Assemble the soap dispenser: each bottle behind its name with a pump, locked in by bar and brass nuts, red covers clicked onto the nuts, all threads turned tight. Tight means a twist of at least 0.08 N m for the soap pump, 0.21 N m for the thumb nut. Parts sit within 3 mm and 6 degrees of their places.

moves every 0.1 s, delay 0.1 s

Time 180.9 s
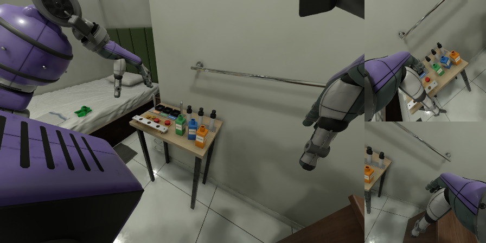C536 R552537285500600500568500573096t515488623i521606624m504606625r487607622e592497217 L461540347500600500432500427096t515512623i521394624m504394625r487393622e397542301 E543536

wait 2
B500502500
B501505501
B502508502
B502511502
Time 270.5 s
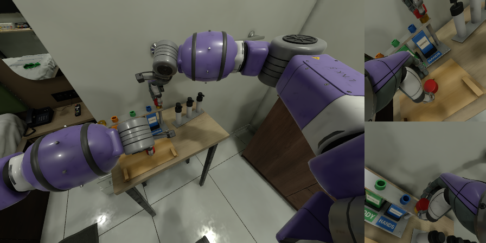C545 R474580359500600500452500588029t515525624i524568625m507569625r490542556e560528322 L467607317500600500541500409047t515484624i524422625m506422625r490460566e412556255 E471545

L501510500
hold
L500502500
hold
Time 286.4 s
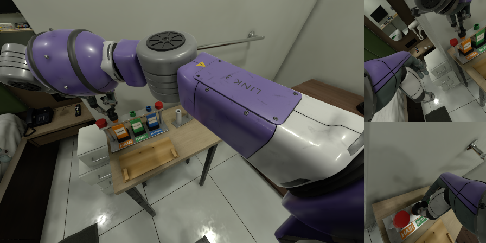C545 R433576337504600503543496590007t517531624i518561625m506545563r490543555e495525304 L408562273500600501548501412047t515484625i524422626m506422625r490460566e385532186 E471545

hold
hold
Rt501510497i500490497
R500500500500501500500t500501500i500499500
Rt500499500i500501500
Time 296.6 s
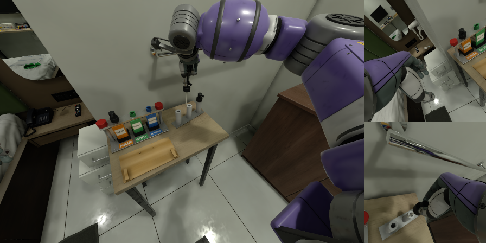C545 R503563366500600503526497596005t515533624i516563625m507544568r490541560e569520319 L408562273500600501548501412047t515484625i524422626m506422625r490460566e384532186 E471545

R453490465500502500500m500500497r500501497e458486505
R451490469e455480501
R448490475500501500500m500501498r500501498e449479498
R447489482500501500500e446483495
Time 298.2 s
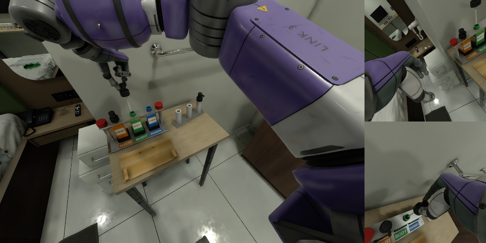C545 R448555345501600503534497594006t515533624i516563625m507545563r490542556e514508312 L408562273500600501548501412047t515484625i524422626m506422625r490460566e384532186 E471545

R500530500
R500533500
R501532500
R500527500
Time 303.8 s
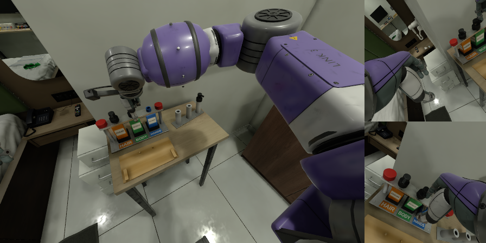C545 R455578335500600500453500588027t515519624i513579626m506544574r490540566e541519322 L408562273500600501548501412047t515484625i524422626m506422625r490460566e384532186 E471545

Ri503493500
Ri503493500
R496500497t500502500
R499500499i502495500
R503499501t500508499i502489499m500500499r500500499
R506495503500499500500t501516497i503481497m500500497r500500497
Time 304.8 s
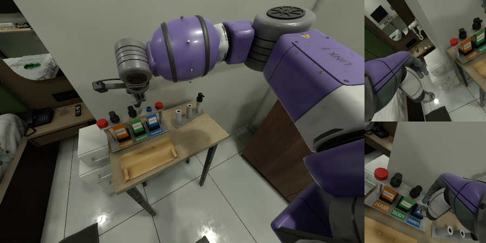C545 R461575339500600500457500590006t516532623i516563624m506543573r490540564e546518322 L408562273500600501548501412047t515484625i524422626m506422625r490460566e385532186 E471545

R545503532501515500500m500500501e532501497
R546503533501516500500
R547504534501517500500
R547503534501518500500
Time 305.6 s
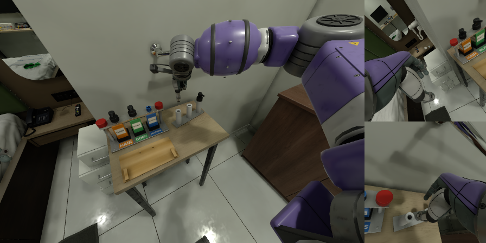C545 R499577366500600502501498600020t515522624i515571625m507544574r490540566e570520319 L408562273500600501548501412047t515484625i524422626m506422625r490460566e385532186 E471545

R546503533500516500500e514502495
R542503530501513500500
R536503526501511500500
R527502519501508499500
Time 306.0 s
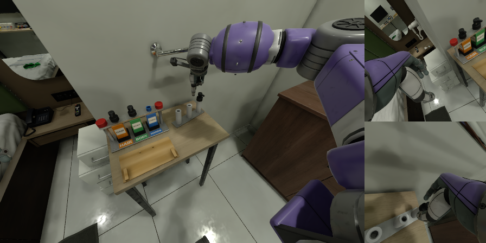C545 R517578378500600502522498598020t515522624i515571625m507544574r490540566e577521316 L408562273500600501548501412047t515484625i524422626m506422625r490460566e385531186 E471545

R517501512501505499500
R507500506
R502500502
R500500500500500500500
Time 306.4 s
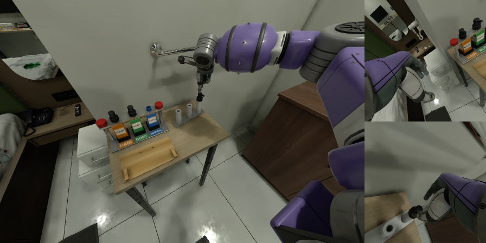C545 R523579383501600503528497596020t515522624i515571625m507544574r490540566e579522316 L408561273500600501548501412047t515484625i524422626m506422625r490460566e385531186 E471545

hold
R500501500
R500504500
R499509499
R499512499500499500500
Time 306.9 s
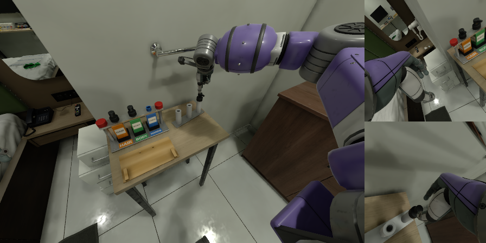C545 R523580383501600503528497596020t515522624i515571625m507544574r490540566e579523316 L408562273500600501548501412047t515484625i524422626m506422625r490460566e385531186 E471545

R499513500
R500512500
R500510500
R500505500
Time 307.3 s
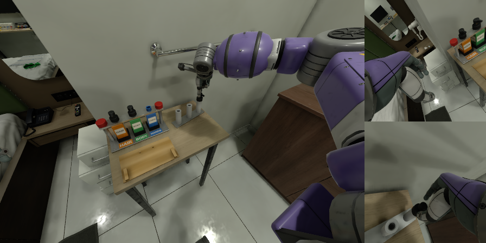C545 R523585383501600503527497596020t515522624i515571625m507544574r490540566e578525316 L408562273500600501548501412047t515484625i524422626m506422625r490460566e384531186 E471545

hold
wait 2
Rt500506500i500495500
hold
hold
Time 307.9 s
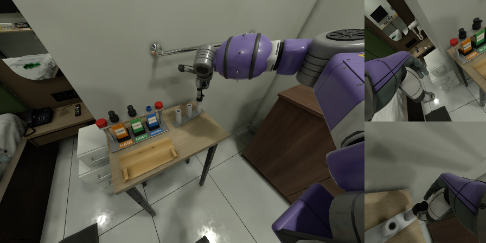C545 R523586383501600503527497596019t515523625i515570625m507544574r490540566e578525316 L408562273500600501548501412047t515484625i524422626m506422625r490460566e385531186 E471545

Rt500505500i500495500
Rt500504500i500495500
Rt499504500i500495500
Rt499500500
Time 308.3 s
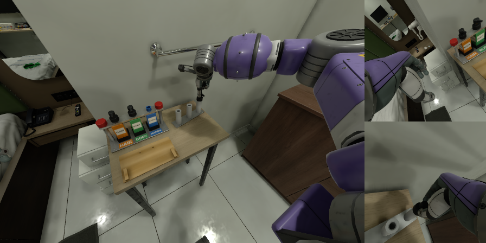C545 R523586383501600503527497596010t515529625i515565625m507544574r490540566e578525316 L408562273500600501548501412047t515484625i524422626m506422625r490460566e385531186 E471545

R500499500t500507498i501493498m500500499r500500499
R500492500t501514495i502487495m500500497r500500497
R500483500t502520493i503482493
R500468500m500500497r500500497
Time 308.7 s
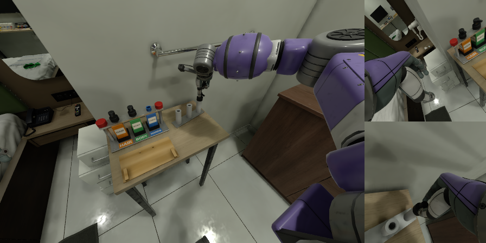C545 R523585383501600503527497596008t515530625i515562625m507544574r490540565e578525316 L408562273500600501548501412047t515484625i524422626m506422625r490460566e385531186 E471545

R500458500t502520494i503482494m500500497r500500497
R498456498i503481493m500500497
R495462495t502520493m500500497r500500497e497483498
R485473485500501500500m500500497r500501497
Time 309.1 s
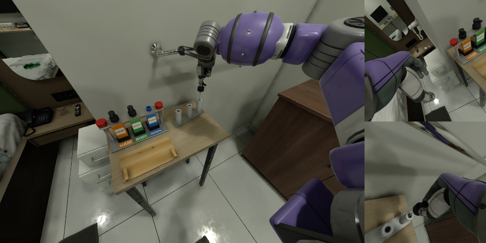C545 R523569383501600503527497596006t515531624i515562625m507544570r490540561e579520315 L408561273500600501548501412047t515484625i524422626m506422625r490460566e384531186 E471545

R475482475500502500500m500500497
R465488466500503500500i504480492m500500497r500501498
R460490463499504500500m500500497r500501498
R455490463499504500500
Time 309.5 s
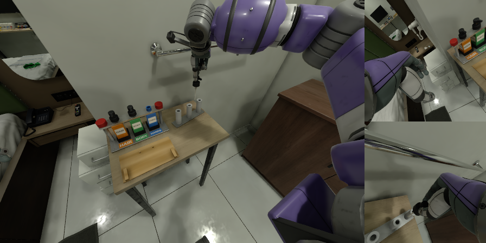C545 R514561374501600503530497595006t515532624i515562625m507544566r490541558e575515316 L408561273500600501548501412047t515484625i524422626m506422625r490460566e384531186 E471545

R453490468500504499500t503520493m500501498r500501499e461485507
R450490473500503500500e454485506
R448490478499503500500e449487504
R446490485499504500500e445489501
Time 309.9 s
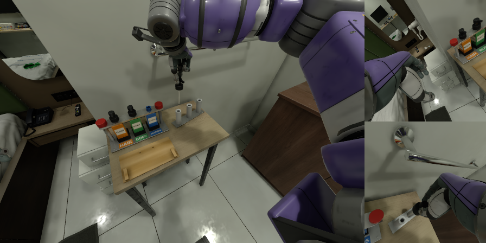C545 R494556360501600503535496594006t515532624i517562625m507545563r490542556e559509319 L408561273500600501548501412047t515484625i524422626m506422625r490460566e384531186 E471545

R445490490500504500500e442492498
R447492492500503500500
R454496493500502500500
R468501496
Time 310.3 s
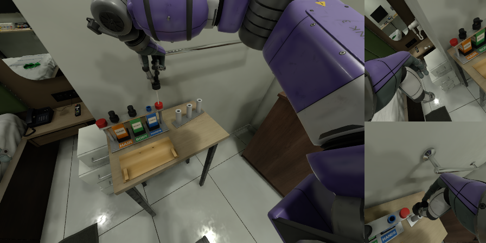C545 R475553355501600503539497592007t515532624i517562625m507545563r490542556e537506318 L408562273500600501548501413047t515484625i524422626m506422625r490460566e385532186 E471545

R482505498
R493505500t504520493m500500499r500501499
hold
hold
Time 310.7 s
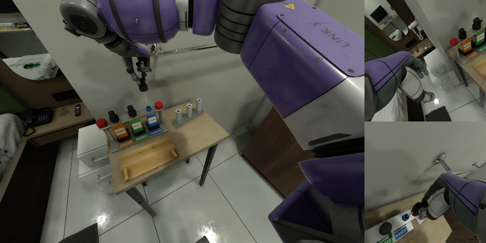C545 R463554354502600502541497591007t515532624i517562625m507545563r490542556e527507316 L408562273500600501548501412047t515484625i524422626m506422625r490460566e385532186 E471545

hold
R500507500500501499500
R500515500500502498500
R499525500500501498500
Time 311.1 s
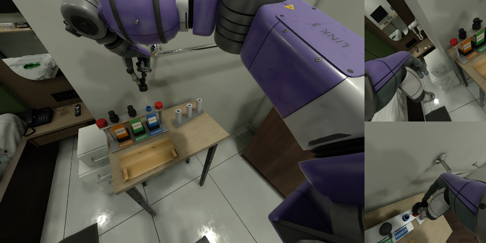C545 R463555354502600503541497591007t516531624i517562625m507545562r490543555e527507317 L408562273500600501548501412047t515484625i524422626m506422625r490460566e384532186 E471545

R500530500
R500532500
R500529500
R500525500
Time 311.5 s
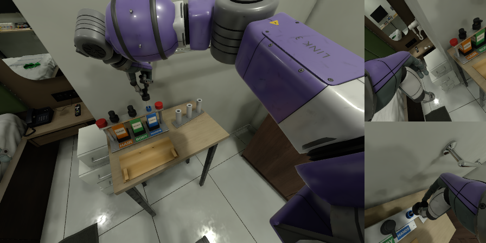C545 R463566354504600503542496591007t516531624i517562625m507545562r490543555e526513318 L408562273500600501548501412047t515484625i524422626m506422625r490460566e385532186 E471545

R500521500t504521493
R500515500
R500512499
hold
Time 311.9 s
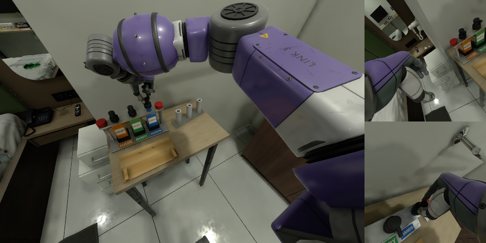C545 R463575354504600503542496591007t517531624i517562625m507545562r490543555e525517319 L408562273500600501548501412047t515484625i524422626m506422625r490460566e385532186 E471545

R500503500
hold
hold
Rt502516495i501485495
Rt501505499i500495499
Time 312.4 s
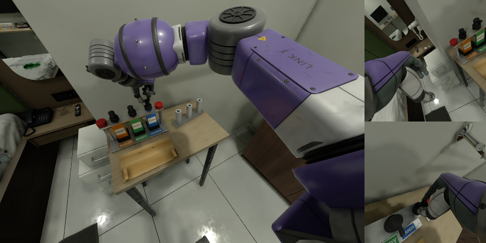C545 R463577354504600503542496591007t518531624i517562625m507545562r490543555e525518319 L408562273500600501548501412047t515484625i524422626m506422625r490460566e385532186 E471545

Rt500499500i500501500
R501500499t500499500
R507499492498500502500t500498500i500502500
R511498485497499504500t500498500i500502500
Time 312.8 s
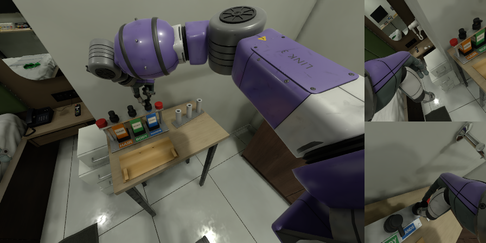C545 R463577354504600503542496591009t518530624i517564626m507545562r490543555e525518319 L408562273500600501548501412047t515484625i524422626m506422625r490460566e385532186 E471545

R509498477498493503500t500494500i500505500m500499502r500499502
R502498474499487501500t499490500i500511499m500499506r500499505
R493499477500483500500t498491500i499510500m500499509r500499505
R488500484500482500500i498506500m500499507r500499505
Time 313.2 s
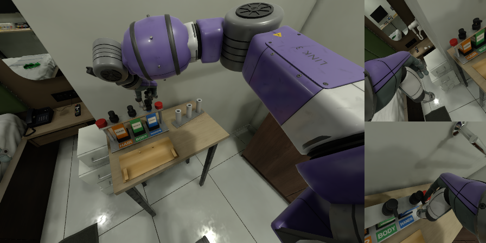C545 R466576345500600500533500594017t517524624i517570625m507544565r490542557e532517320 L408562273500600501548501412047t515484625i524422626m506422625r490460566e384532186 E471545

R484501493499482500500m499500506r500499505
R484501501499483500500t499499500r500499505
R486501509500482500500r500499504
R491501515500482500500i500499500m500500501
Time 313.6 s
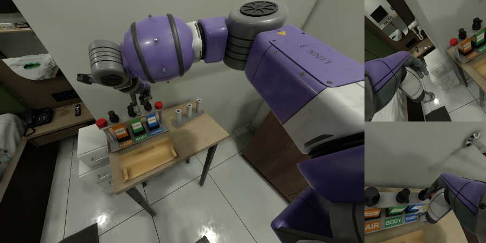C545 R461576342500600500509500600026t516519624i515576625m506543573r490541564e533516321 L408562273500600501548501412047t515484625i524422626m506422625r490460566e384532186 E471545

R498501521500482500500
R506501522500483500500
R514500519500483501500
R519500515500483501500
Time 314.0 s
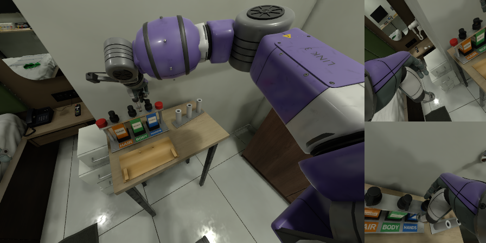C545 R459576349501600500483500599025t515518624i515574625m506543574r490540566e539518322 L408562273500600501548501412047t515484625i524422626m506422625r490460566e385532186 E471545

R523500508500483500500i500501500
R524501501500483500500
R522500493500486500500i500501500e533500497
R518500487500490500500i499501500e527497496
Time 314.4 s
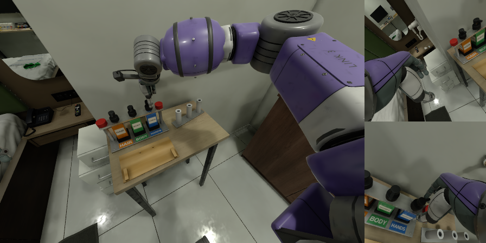C545 R468577352500600500460500592026t515518624i515575625m506543574r490540566e553519322 L408562273500600501548501412047t515484625i524422626m506422625r490460566e385532186 E471545

R510500482500495500500
R501501480
R492501481i500498500
R486501484i501497500
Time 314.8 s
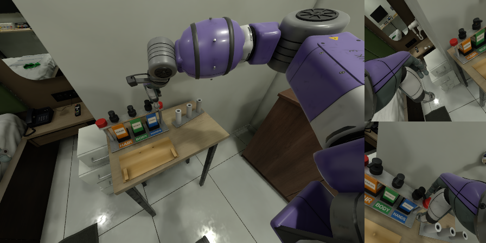C545 R472577346500600501452499588027t515518624i514578626m506543574r490540566e560518321 L408561273500600501548501412047t515484625i524422626m506422625r490460566e384531186 E471545

R481500491
R478500498i501498500
R480501507
R485501513
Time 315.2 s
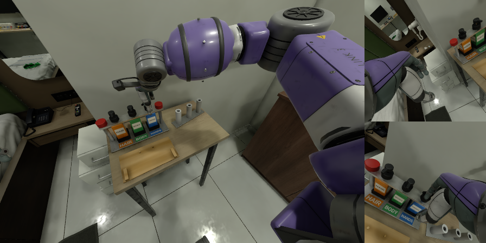C545 R465577342500600500452500588025t515518624i515574625m506543574r490540566e553518322 L408561273500600501548501412047t515484625i524422626m506422625r490460566e384531186 E471545

R491501518
R497501520
R506501520
R513500517i500502500
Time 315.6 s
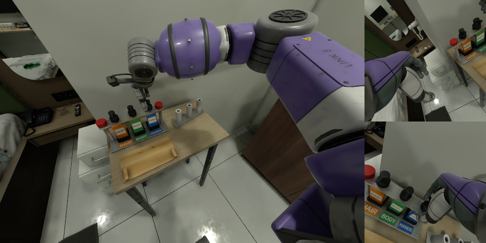C545 R461577349500600500452500588025t515518624i515573625m506543574r490540566e549519322 L408561273500600501548501412047t515484625i524422626m506422625r490460566e385531186 E471545

R519500511
R520500504
R520500495i499502500
R517500489
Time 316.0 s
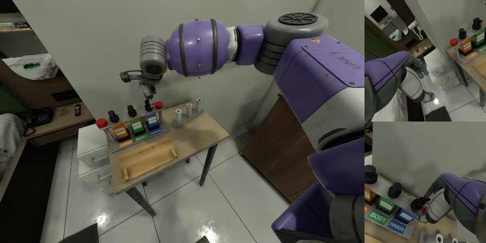C545 R468577353500600500452500588026t515518624i516575625m506543574r490540566e555520322 L408561273500600501548501412047t515484625i524422626m506422625r490460566e385531186 E471545

R511501483e513495497
R505501480i500498500
R497500480
R492499484i500497499
